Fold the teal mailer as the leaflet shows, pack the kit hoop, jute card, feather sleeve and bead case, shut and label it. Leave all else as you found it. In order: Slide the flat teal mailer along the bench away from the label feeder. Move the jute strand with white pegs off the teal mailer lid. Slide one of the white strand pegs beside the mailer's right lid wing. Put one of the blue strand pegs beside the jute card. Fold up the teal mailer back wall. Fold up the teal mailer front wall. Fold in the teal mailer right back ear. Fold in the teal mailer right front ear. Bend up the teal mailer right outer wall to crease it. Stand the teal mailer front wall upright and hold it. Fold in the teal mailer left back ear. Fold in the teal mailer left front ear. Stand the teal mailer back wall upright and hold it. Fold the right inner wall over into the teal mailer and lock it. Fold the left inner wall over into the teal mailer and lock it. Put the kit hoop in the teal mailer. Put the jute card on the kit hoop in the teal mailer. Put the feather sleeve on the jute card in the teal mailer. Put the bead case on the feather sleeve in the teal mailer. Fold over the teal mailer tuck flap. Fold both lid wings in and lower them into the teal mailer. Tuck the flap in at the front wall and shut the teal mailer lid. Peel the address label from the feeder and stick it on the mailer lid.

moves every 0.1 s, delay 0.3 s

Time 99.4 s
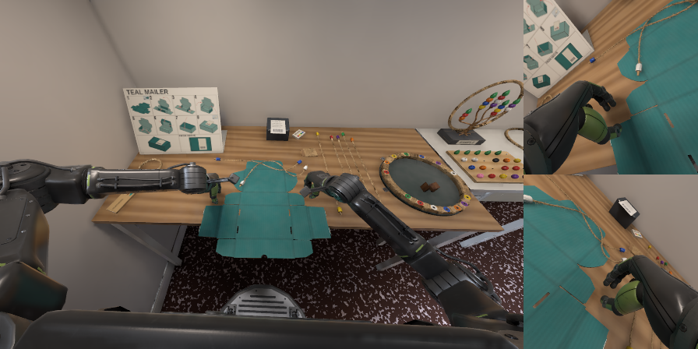C550 R547641354497599514482485597016t515530624i524560625m507563625r491541566l479539559e603609266 L461639345501599489519489402032t516475623i524428625m506429624r490460566l479461559e398564301 E502550

R483499531519497504500t500505500i500494500m500496500 L517494519504481501500
R484499529518497504500t500505500m500495500 L518494518503481501500
R490499518512498502500t500505500m500495501 L518495518503481502500
R496499506t500505500m500495500 L518494519504481501500
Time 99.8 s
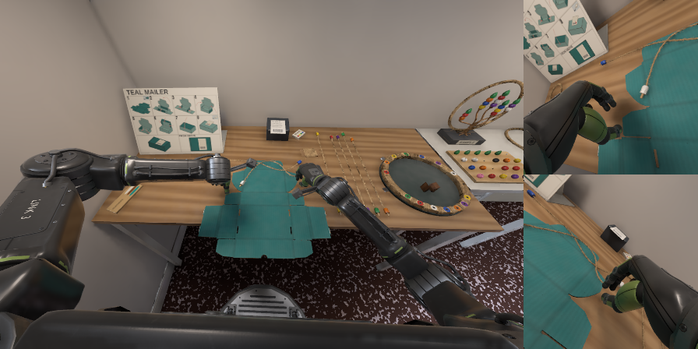C550 R541641367491593536479463591006t515535625i524555626m507559625r491541566l479539559e597613267 L468638353501600494542494410036t515478624i523427626m506428625r490460566l479461560e408566307 E502550

Rt500503499i500498499m499499499 L518494519504481501500
Rt501515494i498493497m499494496r499500499l500501499 L517494518503482501500e539501510
Rt503527487i496486494m499488493r499500497l500500498 L511496511502488501500
Rt504532483i495484492m499486492l501500497 L504497504
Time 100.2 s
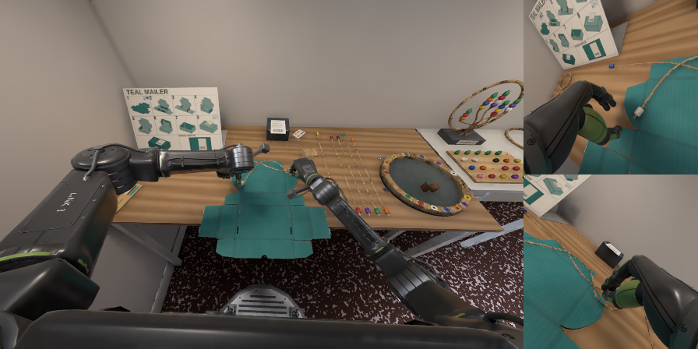C550 R536641376487585551478447582000t515541625i524551626m507553626r491541566l479539559e590617267 L476635362500600499569499428037t515479624i523427626m506427625r490460566l479461560e427569315 E502550

Rt503522490i496488495m499491496r500500497l501501497
Rt501512494i497494497m498496498r500500497l501501497
Rt501503498i499498499m499500500
Rt501499500i500499500m499502501r500500497l500500498
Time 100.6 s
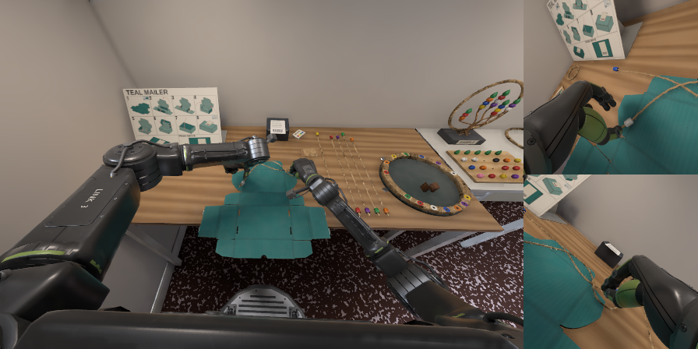C550 R536641375487585551478447582000t515546623i524549625m507550623r490540563l479539557e590617267 L480635367499600501579502438037t515479624i523427626m506427625r490460566l479461560e434569316 E502550

Rl500500498
Rr500501498l500501499 L499499500
Rt501501499r500501500
Rr500501501l500500501
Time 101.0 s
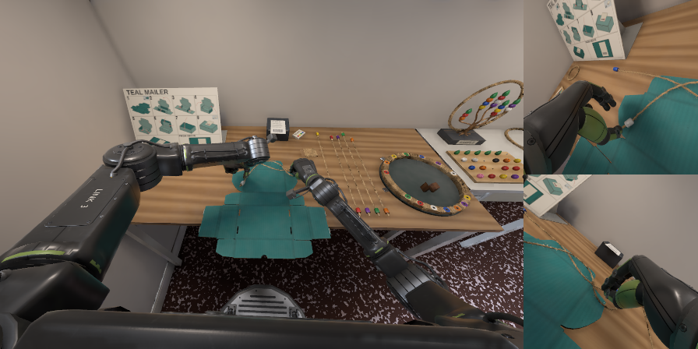C550 R536641375487585551478447582000t515544623i524551626m505552624r490540560l479540554e590617267 L480635367499600501578502438037t515479624i523427626m506427625r490460566l479461560e434569316 E502550

hold
Rr500500501
R500502499m500499500l501500501 L500505499500499500500
R500510498 L502520499500497500500
R500516497 L503530499500497500500
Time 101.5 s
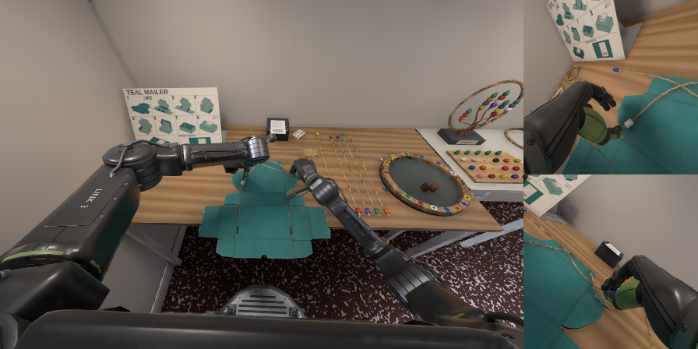C550 R536641376487585551478447582000t515543623i524550626m506553625r490541560l478540554e590617267 L480635367499600501578502438037t515479624i523427626m506427625r490460566l479461560e434569316 E502550

R500515498 L502528498500498500500
R500512499 L500522499
R500511498 L500519499
R499508498 L499514499
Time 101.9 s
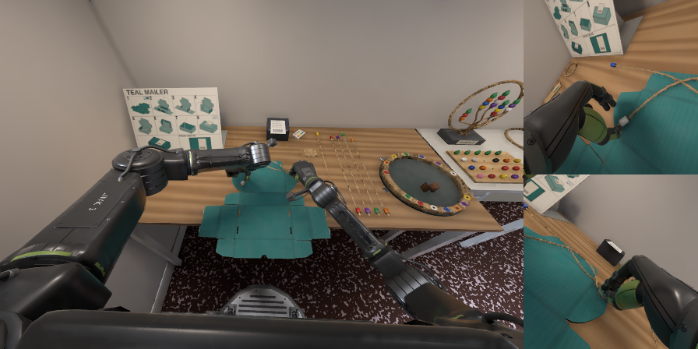C550 R536645375487585551478447582000t515542623i524550626m506552625r490541560l479540555e589618266 L481642367499600501580502440037t515479624i523427626m506427625r490460566l479461560e437573316 E502550

hold
Rt503513496i498493497m500494497r500500501
Rt505525487i496486493m499487492r500500499 Lt501500500
Rt506533481i495482491m499483490r500501498l500500498
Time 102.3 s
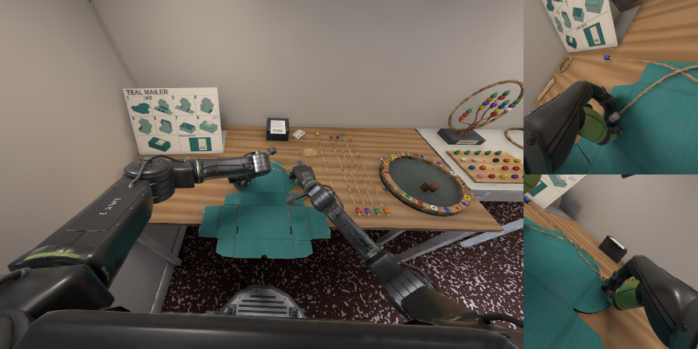C550 R536650375487585551478447582000t515544622i524550626m506552625r490541560l479540555e587619265 L481651367498600501581502441037t514479624i523427626m506427625r490460566l479461560e439578315 E502550

R499499500t504524487i495488494m498488493
R499496500t502515493i495493497m497492496r500501497 L499499499e501496502
Rt502507497i498495498m499496498l500501498 L499498499t501495500i500506500m500505500
R500497499t500504499i497497499m498498499r499501497l500501498
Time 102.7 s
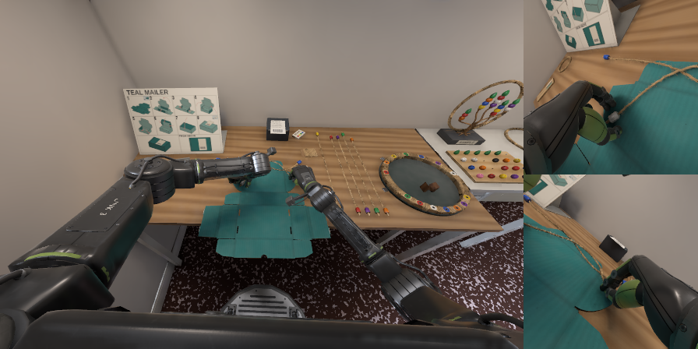C550 R536651375487585551478447582000t516548621i525549625m507550624r490542559l479541554e587619265 L481651367499600501581501441037t514479624i523427626m506427625r490460566l479461560e439578315 E502550

Rl500501498 Li500506500m500505500
Rt501506498i497495498m500497498l500501499 Lt500496500i500506500m500505500
Rt501506498 L500498499t500496500i500506500m500505500
Lt500496500i500506500m500505500
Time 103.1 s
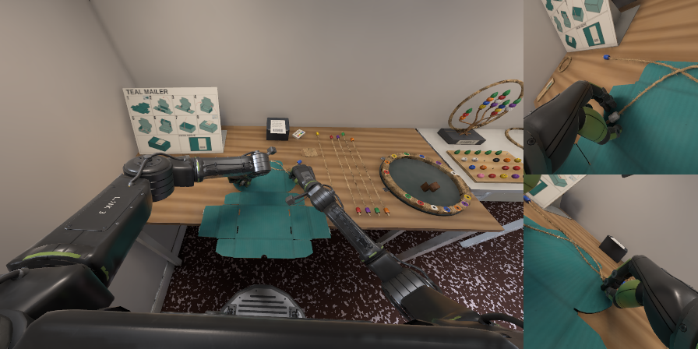C550 R536649375487585551478447582000t515547622i525550625m506551625r490543556l478541551e587619265 L481650367499600501581502441029t515476624i523432626m506431625r490460566l479461560e439576315 E502550

Rt500498500i499498499m500499500 Lt500496500i500507500m500505500
Ri500498499m499500500r500500501l501499501 Lt500496500i500507500m500505500
Rr500499503l501499503 Lt500496500i500507499m500505500
Rt500499500r500499503l501499503 Lt500498500i500504499m500505500
